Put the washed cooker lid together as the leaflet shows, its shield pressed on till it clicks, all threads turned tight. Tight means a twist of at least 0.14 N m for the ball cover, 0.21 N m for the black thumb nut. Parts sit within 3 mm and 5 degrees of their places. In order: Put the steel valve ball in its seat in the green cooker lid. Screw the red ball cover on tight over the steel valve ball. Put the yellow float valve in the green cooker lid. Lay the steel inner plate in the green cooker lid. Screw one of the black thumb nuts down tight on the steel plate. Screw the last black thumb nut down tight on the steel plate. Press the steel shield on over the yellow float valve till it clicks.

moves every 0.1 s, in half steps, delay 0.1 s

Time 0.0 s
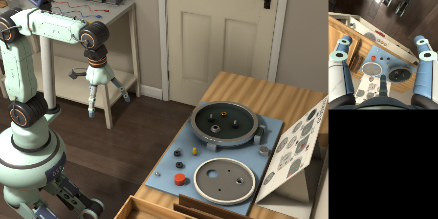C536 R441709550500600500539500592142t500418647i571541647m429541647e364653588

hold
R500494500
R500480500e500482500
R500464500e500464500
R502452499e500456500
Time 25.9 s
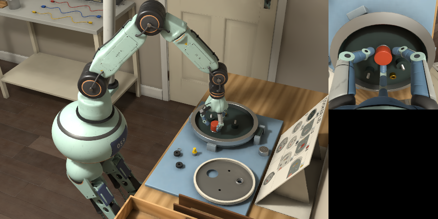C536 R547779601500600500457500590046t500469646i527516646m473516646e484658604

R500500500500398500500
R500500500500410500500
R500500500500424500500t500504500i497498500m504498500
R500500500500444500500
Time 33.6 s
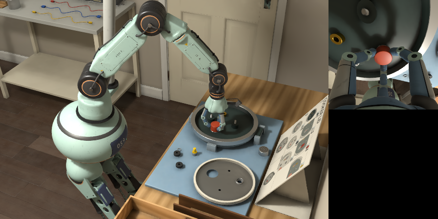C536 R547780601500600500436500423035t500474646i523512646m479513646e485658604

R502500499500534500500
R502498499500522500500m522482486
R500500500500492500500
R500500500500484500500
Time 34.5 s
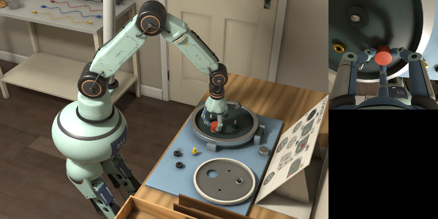C536 R547781601500600500426500433034t500475646i522513646m479512646e485658604

R500500500500516500500
Rt500519491i472490486m522482486
hold
Ri472491485m521481486
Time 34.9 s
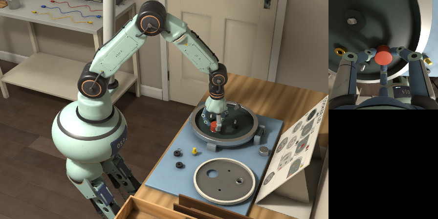C536 R547781601500600500421500439034t500474646i524511646m480514646e485658604

Rt500514494i479491490m517487490
R500498500t500505498i492497497m506495497
R500496500t500499500i501500500m499500500
R502494499t500497500i502502500m497501500
R502490499t500495500i503503500m496502500
R500476500
R496464495500498500500t500498500i502501500m498501500
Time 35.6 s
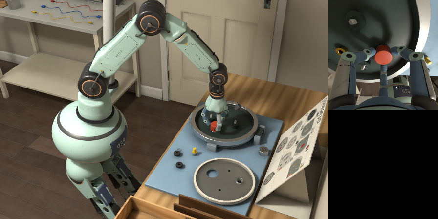C536 R547779601500600500420500440042t500470646i527513646m476516646e483657604

R478462477500482500500t500499500i501501500m497501500
R461466457500462500500i501502500m496501500
R448476443500438500500t500499500
R442490437500420500500m498500500
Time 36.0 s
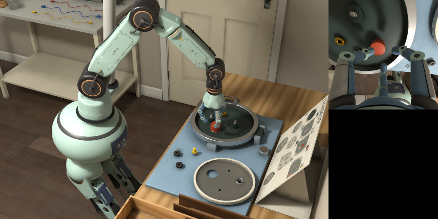C536 R542771595500600500434500425047t500468646i528515646m473517646e475651602

R441498435499412503500t500499501
R441500435499408503500
R443504439500408500500
R449508445500412500500
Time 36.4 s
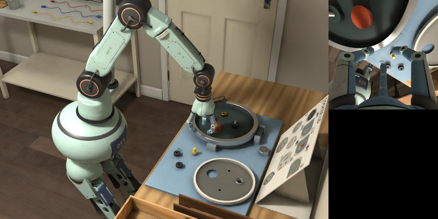C536 R529770581500600500494500400049t500467647i529516646m472517646e468647597

R463512460498426501500
R480514477498446501500
R490510489500470500500
R498502496500490500500
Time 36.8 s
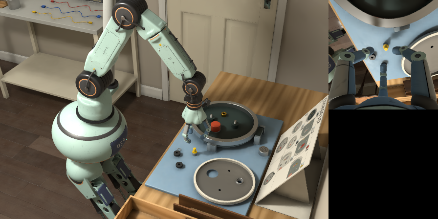C536 R522773573500600500542500409049t500467647i529516646m472517646e467647595

hold
R501500502
hold
hold
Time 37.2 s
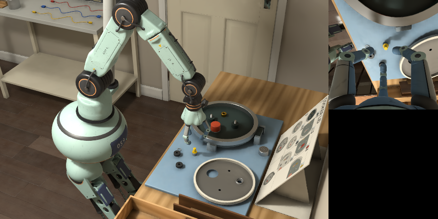C536 R522773573500600500543500410049t500467647i529516646m472517646e467647595

R505520496t500505500i491496501m508495501
R508540489
R508550489t500506500i496498500m504497500
R504552494500502500500t500505500i496498500m504498500
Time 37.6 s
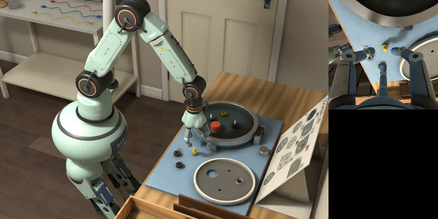C536 R523779572500600500543500410037t500472647i522513647m478513647e472651592

R501542497t500502499i496498498m504498498
R500528500t500505498i492495497m509495497
R500514500t500505500i496497500m505497500
Rt500503501
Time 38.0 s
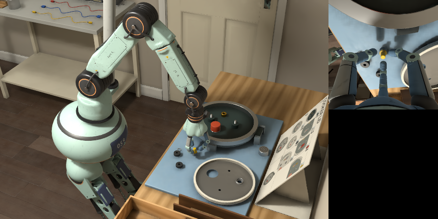C536 R523787571500600500542500409025t500477646i517510645m483510645e476654590

R500500500t500503501i499499501m502499501
Rt500504500i497498500m504498500
Rt500505500i496498500m504497500
Rt500505500i496498500m504497500
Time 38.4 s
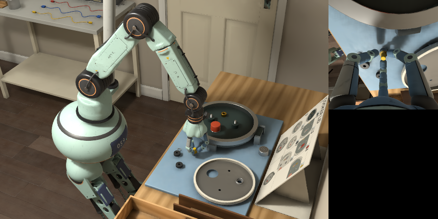C536 R523787571500600500542500409018t500481647i515508646m487508646e476654590

Rt500505500i496498500m504497500
Rt500505500i496498500m504498500
Rt500505500i496498500m505498500
Rt500501500i499500500m501499500
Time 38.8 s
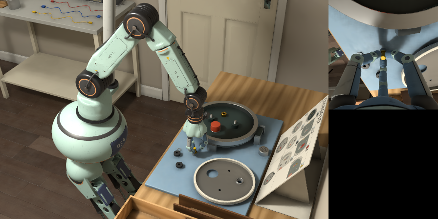C536 R524787571500600500542500409009t500487647i511507647m490506647e476654590

Rt500504498i494497497m507496496
Rt500508495i489494493m512493492
Rt500511494i486492491m515491490
Rm514492491
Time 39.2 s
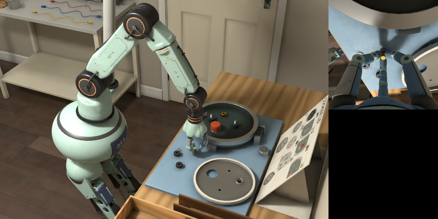C536 R524787571500600500542500409007t500488646i510506646m491505647e476654590

Rt500509495
Rt500508496i489494494m511494493
Rt500506497i491495495m509495494
hold
R500498500
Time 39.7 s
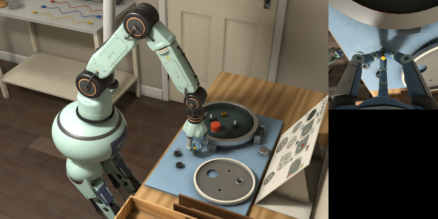C536 R524787571500600500542500409007t500488646i510506646m491505646e476654590

R500484500
R501468502
R504448507500498500500
R512432516500492500500
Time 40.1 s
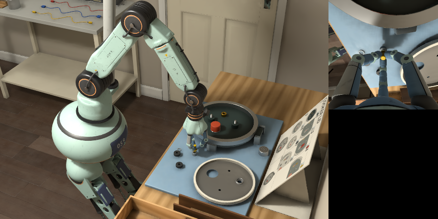C536 R524780572500600500543500410007t500488646i510506646m491505646e472651592

R531428545500482500500
R550436574501474502500
R563458592501470502500t500507496i490495494m511494494
R570478602500468500500t500509496i488494493m512493493
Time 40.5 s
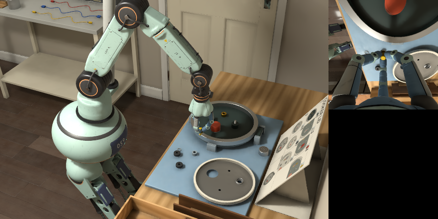C536 R533767586500600500558500419007t500488646i510506646m491505646e470647600

R573492607500466500500t500510495i487493492m513492492
R573500609502466499500
R574504611502468499500
R570510606502468499500
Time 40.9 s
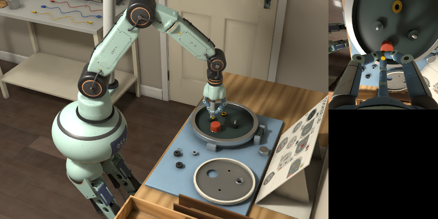C536 R549766610500600499576500435006t500488646i510506646m491505646e479653608

R561520593502468499500
R550528574502470499500
R528534540502476499500
R509534513502484499500
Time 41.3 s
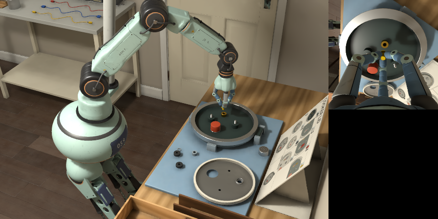C536 R559771626499600500588500453006t500488646i510506646m491505646e488661615

R500522500502492499500t500508496i490494494m511494494
Rt500506497i492495495m509495495
hold
hold
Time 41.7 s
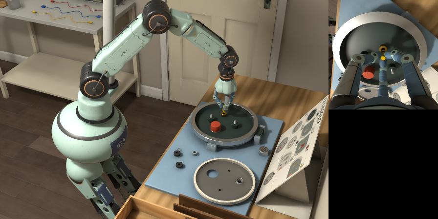C536 R559774626500600500590500457007t500488646i510506646m491505646e489662615

R499502498
R500508500
R500510500
R500510500
